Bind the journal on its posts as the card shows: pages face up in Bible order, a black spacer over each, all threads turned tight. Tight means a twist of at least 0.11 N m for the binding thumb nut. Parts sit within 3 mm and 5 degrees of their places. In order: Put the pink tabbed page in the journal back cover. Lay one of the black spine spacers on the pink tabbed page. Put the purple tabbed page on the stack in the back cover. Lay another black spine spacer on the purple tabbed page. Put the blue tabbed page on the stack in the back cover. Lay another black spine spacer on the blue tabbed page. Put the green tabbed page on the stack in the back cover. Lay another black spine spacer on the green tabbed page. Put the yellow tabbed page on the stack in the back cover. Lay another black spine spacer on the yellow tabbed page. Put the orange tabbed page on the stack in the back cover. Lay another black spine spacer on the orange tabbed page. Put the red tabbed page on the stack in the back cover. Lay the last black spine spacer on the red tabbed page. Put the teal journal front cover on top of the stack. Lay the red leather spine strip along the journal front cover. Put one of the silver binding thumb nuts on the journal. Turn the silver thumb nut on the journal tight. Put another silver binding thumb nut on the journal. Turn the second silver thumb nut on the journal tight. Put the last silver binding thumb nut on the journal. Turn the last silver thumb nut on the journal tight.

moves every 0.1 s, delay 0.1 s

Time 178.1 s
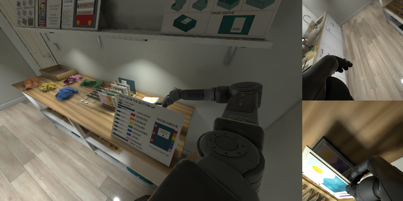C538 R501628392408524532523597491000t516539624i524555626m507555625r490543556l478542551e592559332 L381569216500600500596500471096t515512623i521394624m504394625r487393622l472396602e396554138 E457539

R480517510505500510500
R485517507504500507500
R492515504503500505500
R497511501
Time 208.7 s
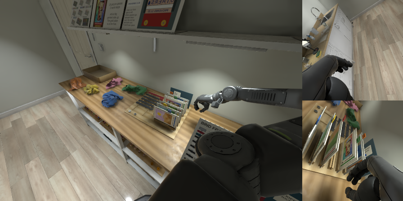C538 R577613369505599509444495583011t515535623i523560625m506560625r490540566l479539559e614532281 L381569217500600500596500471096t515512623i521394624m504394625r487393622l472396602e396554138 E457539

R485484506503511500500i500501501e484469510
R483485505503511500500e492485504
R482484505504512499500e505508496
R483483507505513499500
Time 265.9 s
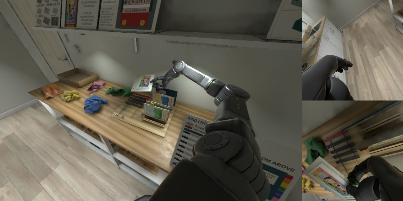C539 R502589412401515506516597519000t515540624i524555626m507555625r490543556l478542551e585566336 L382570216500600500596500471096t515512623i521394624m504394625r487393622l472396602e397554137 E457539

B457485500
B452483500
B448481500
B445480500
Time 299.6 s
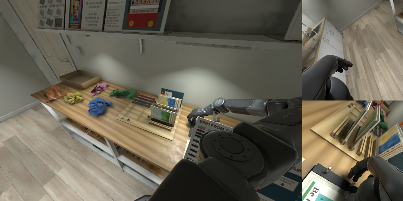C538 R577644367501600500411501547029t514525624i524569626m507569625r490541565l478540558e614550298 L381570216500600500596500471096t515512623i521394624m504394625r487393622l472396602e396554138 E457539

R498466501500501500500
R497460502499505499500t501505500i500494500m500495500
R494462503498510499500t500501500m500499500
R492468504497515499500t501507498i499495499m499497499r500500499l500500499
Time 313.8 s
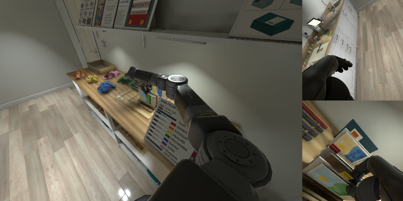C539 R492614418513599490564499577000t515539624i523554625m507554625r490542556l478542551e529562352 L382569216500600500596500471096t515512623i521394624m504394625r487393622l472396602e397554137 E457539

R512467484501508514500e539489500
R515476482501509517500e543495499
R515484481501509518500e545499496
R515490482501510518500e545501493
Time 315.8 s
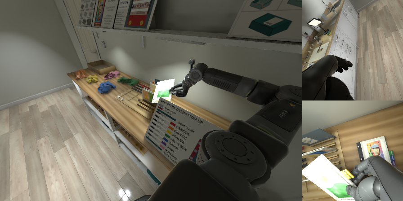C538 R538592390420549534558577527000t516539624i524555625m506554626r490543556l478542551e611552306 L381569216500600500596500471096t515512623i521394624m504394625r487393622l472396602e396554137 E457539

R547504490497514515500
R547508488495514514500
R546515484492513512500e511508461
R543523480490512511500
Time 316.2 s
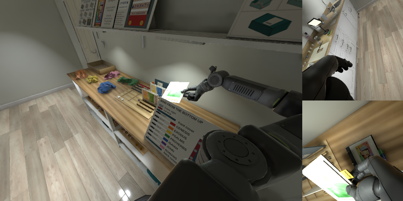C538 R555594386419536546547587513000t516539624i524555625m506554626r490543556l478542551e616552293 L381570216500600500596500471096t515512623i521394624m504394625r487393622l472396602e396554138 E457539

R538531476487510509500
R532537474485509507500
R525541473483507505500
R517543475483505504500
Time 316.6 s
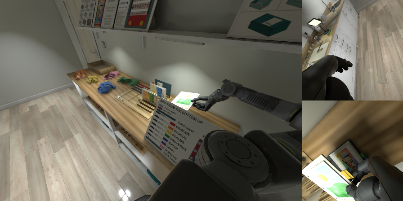C538 R570608377421535551536593491000t516539624i524555625m506554626r490543556l478542551e618554281 L381570216500600500596500471096t515512623i521394624m504394625r487393622l472396602e396554138 E457539

R509541483486503502500e500506502
R501536492489502501500
R496524499
R494515503497500500500
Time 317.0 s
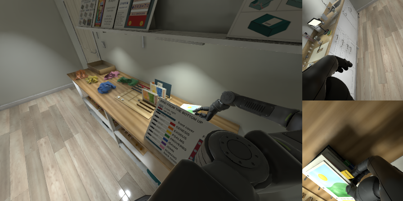C538 R573624371422541547532591473000t516539624i524555625m506554626r490543556l478542551e618556281 L381570216500600500596500471096t515512623i521394624m504394625r487393622l472396602e396554138 E457539

hold
R497501501
hold
hold
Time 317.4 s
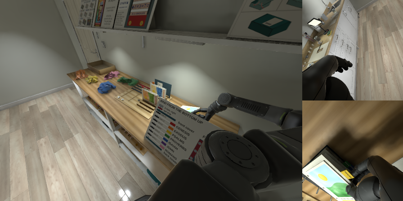C538 R572626371422542546532590472000t516539624i524555625m506554626r490543556l478542551e618557284 L381570216500600500596500471096t515512623i521394624m504394625r487393622l472396602e396554138 E457539

hold
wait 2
R498500502
hold
hold
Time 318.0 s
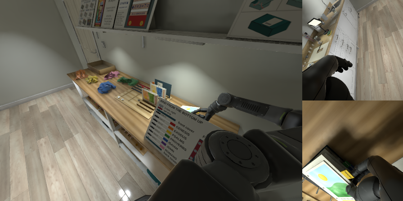C538 R572626371422542546532590472000t516539624i524555625m506554626r490543556l478542551e617557284 L381570216500600500596500471096t515512623i521394624m504394625r487393622l472396602e396554138 E457539

hold
R499498500502499501500
R498498501504499503500
R496500502508498505500
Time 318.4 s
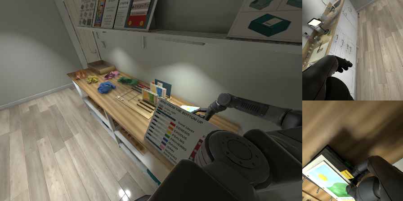C538 R572626371421541546531591473000t516539624i524555625m506554626r490543556l478542551e618557284 L381570216500600500596500471096t515512623i521394624m504394625r487393622l472396602e396554138 E457539

R494503505511497507500
R490509508510497508500
R487514512509499508500
R487516511507500507500
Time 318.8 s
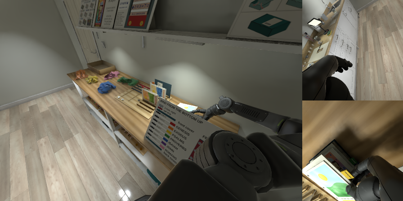C538 R569628374416526548522596486000t516539624i524555625m506554626r490543556l478542551e618564282 L381570216500600500596500471096t515512623i521394624m504394625r487393622l472396602e396554138 E457539

R492516507505500505500
R496513503
R499510501501500501500
R498507500
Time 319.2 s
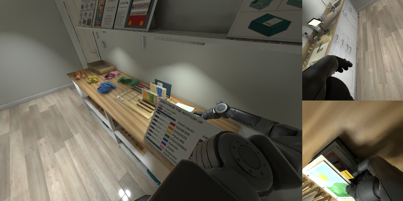C538 R566634376415518549516598492000t516539624i524555625m506554626r490543556l478542551e616571283 L381570216500600500596500471096t515512623i521394624m504394625r487393622l472396602e396554138 E457539

R498505500
R498502502
R497501502
R497501502
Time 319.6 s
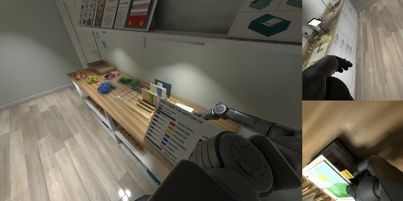C538 R566636377415518549516598493000t516539624i524555625m506554626r490543556l478542551e616573283 L381570216500600500596500471096t515512623i521394624m504394625r487393622l472396602e396554138 E457539

R497501502
R498501501
R498502501
R498503501
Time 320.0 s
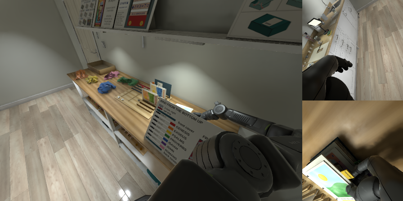C538 R565637377415518549516598492000t516539624i524554625m506554626r490543556l478542551e616573284 L381570216500600500596500471096t515512623i521394624m504394625r487393622l472396602e396554138 E457539

R499503501
hold
hold
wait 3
R499500500499500499500
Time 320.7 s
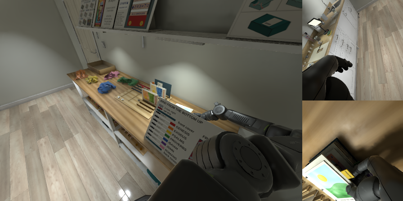C538 R566638377415518549516598492000t515539624i524554625m506554626r490543556l478542551e616573285 L381570216500600500596500471096t515512623i521394624m504394625r487393622l472396602e396554138 E457539

hold
R499500501498500498500e500500502
Re500500502
R499499500499500499500
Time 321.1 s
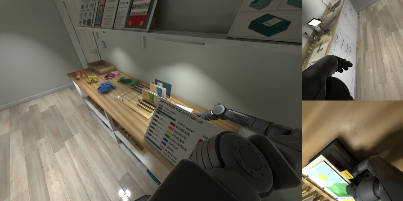C538 R566638377415520549517598491000t515539624i524554625m506554626r490543556l478542551e616573285 L381570216500600500596500471096t515512623i521394624m504394625r487393622l472396602e396554138 E457539

R499499500
R499499501
R498500502
R497499501
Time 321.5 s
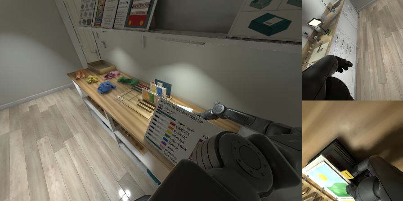C538 R566638377415521549518598490000t516539624i524554625m506554626r490543556l478542551e616572286 L381569216500600500596500471096t515512623i521394624m504394625r487393622l472396602e396554138 E457539

R497499500
R498499499
R499500499
hold
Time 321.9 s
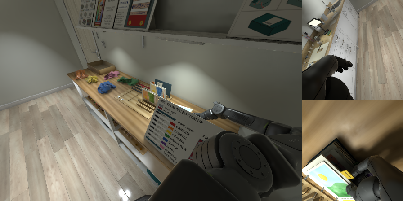C538 R565638377415521549518598490000t516539624i524554625m506554626r490543556l478542551e616572286 L381569216500600500596500471096t515512623i521394624m504394625r487393622l472396602e396554138 E457539

R500500501499500499500
R499501502498500498500
R498502502497500497500
R497501502497500496500
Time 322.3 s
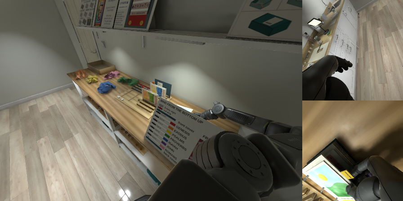C538 R565639377416523549520597489000t515539624i524554625m506554626r490543556l478542551e616571287 L381569216500600500596500471096t515512623i521394624m504394625r487393622l472396602e396554138 E457539

R497499502496500495500
R498499502496500495500
R498499502497500497500
R498499501
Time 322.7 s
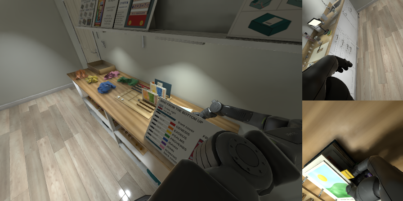C538 R565639378417530547525595484000t515539624i524554625m506554626r490543556l478542551e615567291 L381569216500600500596500471096t515512623i521394624m504394625r487393622l472396602e396554138 E457539

hold
R498500501500500499500
hold
hold
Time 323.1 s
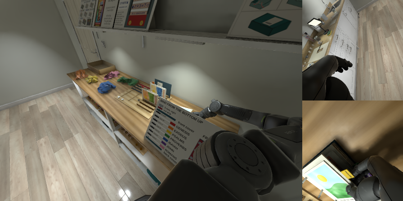C538 R565639378418532547527595483000t515539624i524554625m506554626r490543556l478542551e615566291 L381569216500600500596500471096t515512623i521394624m504394625r487393622l472396602e396554138 E457539

hold
R498499501498500498500t500509497i499495498m500495498
R499500500496500496500t499500500i500499500m500499500
R499500500493500493500t500499500i500501500m500501500
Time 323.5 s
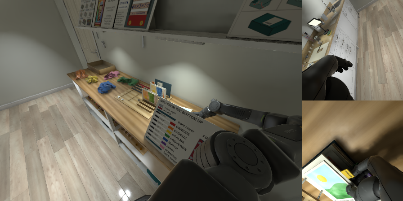C538 R565639378418534546528594481001t515539624i524555625m507554626r490543556l478542551e615565292 L381569216500600500596500471096t515512623i521394624m504394625r487393622l472396602e396554138 E457539

R499501500491500490500t500499500i500502500m500502500
R499501500489500487500t500499500i500502500m500502500
R500501500487500485500t500498500i500503500m500502500
R500501499486500485500t500495500i500504500m499506499r500499504l500499503
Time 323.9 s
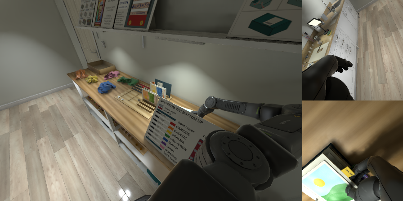C538 R565641377425551541542586469006t515537624i524557625m507557627r490543556l478542551e614559299 L381569216500600500596500471096t515512623i521394624m504394625r487393622l472396602e396554138 E457539

R501501499487500485500m499506498
R503501497488500486500t500497500r500498507l501498506
R505499495490500489500t500498500i499502500m500502500
R508493491493500492500t500493500i500508500m500506500r500500504l500500503e501499498
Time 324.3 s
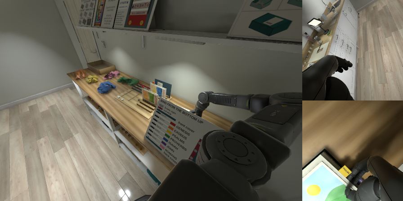C538 R567642376437572530557569455015t515532624i524561625m506563625r490541561l478540556e610555308 L381569216500600500596500471096t515512623i521394624m504394625r487393622l472396602e396554138 E457539

R510485490497499495500i499508500r500500502l500500502e505500490
R503481496499496496500i500506500r500500502l500500502e504500492
R491480507501493497500i500501500
R474483520502489496500r500500502
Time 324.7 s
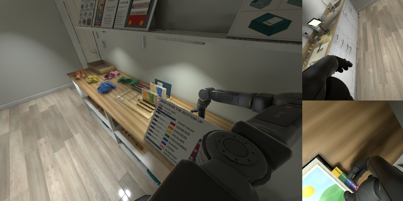C538 R570637373441577525563563455028t515526624i524569625m506568625r490541565l478539559e610555307 L381569216500600500596500471096t515512623i521394624m504394625r487393622l472396602e396554138 E457539

R463486530503485494500
R454489534503483493500
R451490532503483492500
R448491528503483492500
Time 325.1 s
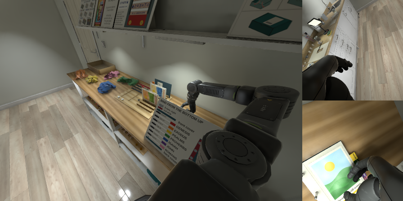C538 R555632384443581516576558471028t515525624i524568625m506569625r490541566l478539559e604556318 L381569216500600500596500471096t515512623i521394624m504394625r487393622l472396602e396554138 E457539

R446491525504483492500
R444491522504482493500
R443491518504482493500
R442492514504483492500e459500530
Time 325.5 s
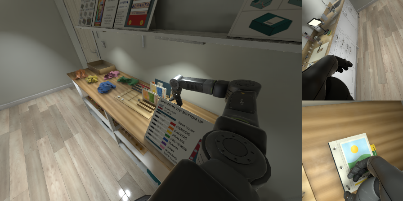C538 R534628393450586506586551494028t515525624i524568625m506569625r490541566l478539559e590558333 L381569216500600500596500471096t515512623i521394624m504394625r487393622l472396602e396554137 E457539

R442493511504483492500e456499527
R440493508504482493500
R441495505504483493500
R441495502504483493500
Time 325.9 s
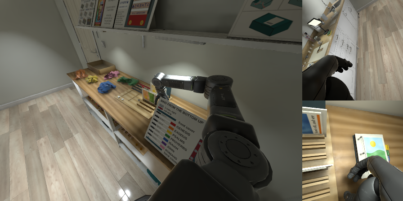C538 R511626397458591499589541518028t515525624i524568625m506569625r490541566l478539559e572559345 L381569216500600500596500471096t515512623i521394624m504394625r487393622l472396602e397554137 E457539

R441495498504483493500
R441496494504482493500
R442496491505483493500e450497509
R443497488505483493500e450497506
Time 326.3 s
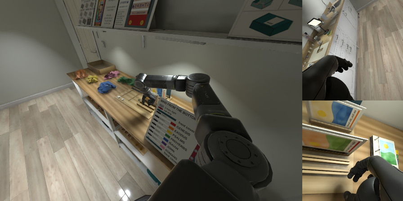C538 R488625396468595495586531542028t515525624i524568625m506569625r490541566l478539559e553559351 L382570216500600500596500471096t515512623i521394624m504394625r487393622l472396602e397554137 E457539

R446497486504484493500e451498503
R454499487503487494500e457500500
R463498491503491496500e465498498
R475498495502495499500
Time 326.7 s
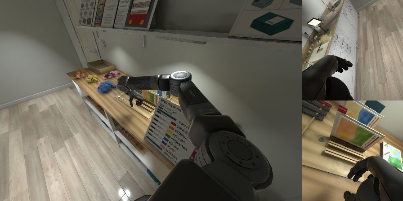C538 R468624391479598495578520560028t515525624i524568625m506569625r490541566l478539559e534558353 L382569216500600500596500471096t515512623i521394624m504394625r487393622l472396602e397554138 E457539

R485499498501498500500
R494498500
hold
R501499500500500500500
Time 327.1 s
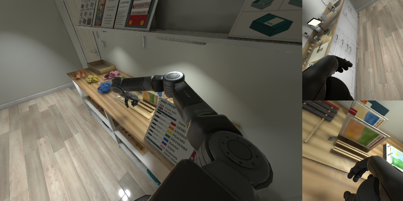C538 R462624390480598495576519562028t515525624i524568625m506569625r490541566l478539559e526558352 L382570216500600500596500471096t515512623i521394624m504394625r487393622l472396602e397554137 E457539

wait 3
R502499500
R503499500
R503499500
hold
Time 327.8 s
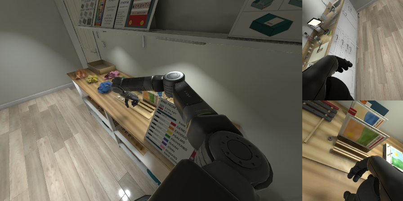C538 R463624390480598495576519562028t515525624i524568625m506569625r490541566l478539559e527558352 L382570216500600500596500471096t515512623i521394624m504394625r487393622l472396602e397554137 E457539

hold
hold
B502500499
B507502497
B516504493
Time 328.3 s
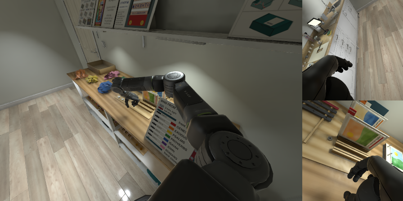C538 R463624390480598496576519562028t515525624i524568625m506569625r490541566l478539559e526558353 L381570216500600500596500471096t515512623i521394624m504394625r487393622l472396602e396554138 E457539

B526505489
B534506485
B541508482
B548509479
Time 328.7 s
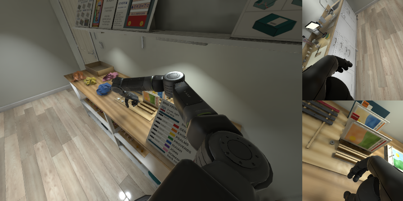C538 R462623391479598496576519562028t515525624i524568625m506569625r490541566l478539559e525558353 L381570217500600500596501471096t515512623i521394624m504394625r487393622l472396602e396554139 E457539

B553510477
B557511475
B558511474
B560511474
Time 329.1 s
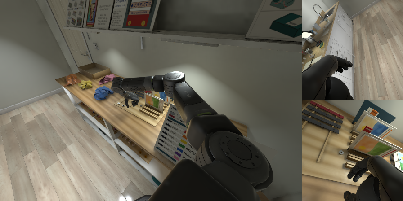C538 R463624390480598496576519562028t515525624i524568625m506569625r490541566l478539559e527558352 L382570216500600500596500471096t515512623i521394624m504394625r487393622l472396602e397554138 E457539

B561511474
B559511474
B555511475
B550510478
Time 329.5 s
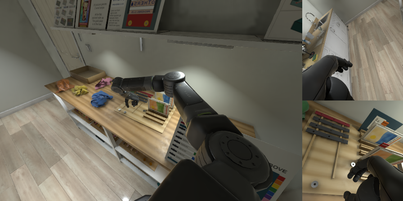C539 R463624390480598495576519562028t515525624i524568625m506569625r490541566l478539559e526558353 L382570216500600500596500471096t515512623i521394624m504394625r487393622l472396602e395554139 E457539

B545509480
B539507483
B531506486
B523504490
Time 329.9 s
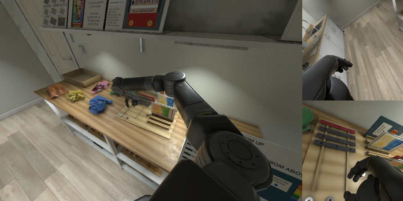C539 R463624390480598495576519562028t515525624i524568625m506569625r490541566l478539559e528558352 L382570216500600500596500471096t515512623i521394624m504394625r487393622l472396602e398554137 E457539

B514503494
hold
hold
hold
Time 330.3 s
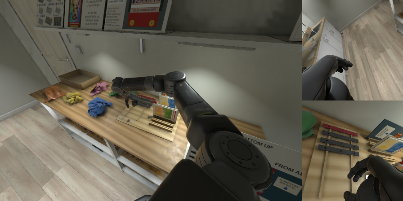C539 R464624390480598495576519562028t515525624i524568625m506569625r490541566l478539559e529558351 L382570215500600500596500471096t515512623i521394624m504394625r487393622l472396602e399554136 E457539

hold
hold
hold
hold
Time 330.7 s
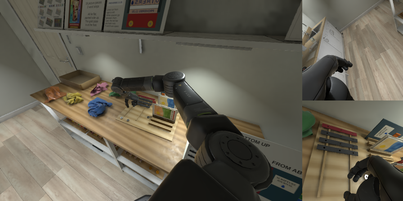C538 R463624390480598495576519562028t515525624i524568625m506569625r490541566l478539559e526558352 L381570216500600500596500471096t515512623i521394624m504394625r487393622l472396602e397554138 E457539

hold
hold
R504499505
R506501511500498499500
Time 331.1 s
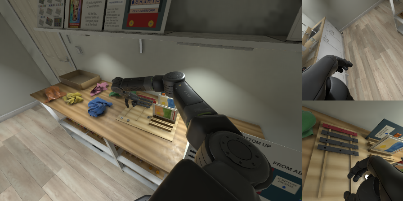C538 R463624390480598495576519562028t515525624i524568625m506569625r490541566l478539559e527558352 L382570216500600500596500471096t515512623i521394624m504394625r487393622l472396602e397554137 E457539

R509505520501494498500
R511510527502490496500
R515514533503487495500
R516516536504484494500
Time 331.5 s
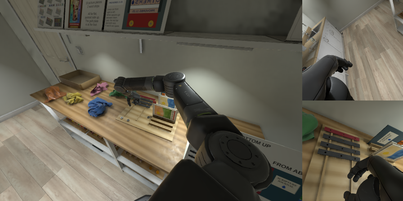C538 R466626398483598495572516568028t515525624i524568625m506569625r490541566l478539559e527559352 L382570216500600500596500471096t515512623i521394624m504394625r487393622l472396602e397554137 E457539

R517515538504483493500
R517513539504483493500
R516512537504484493500e495504499
R515512534504485494500
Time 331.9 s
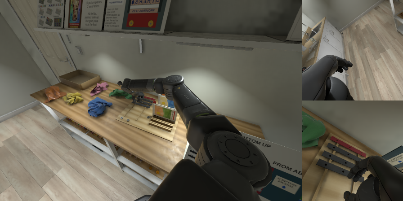C538 R472632412493600497556507583028t515525624i524568625m506569625r490541566l478539559e527563352 L382570216500600500596500471096t515512623i521394624m504394625r487393622l472396602e397554137 E457539

R510517523503489496500
R506523513502494498500
R502521505501497499500
R501513502
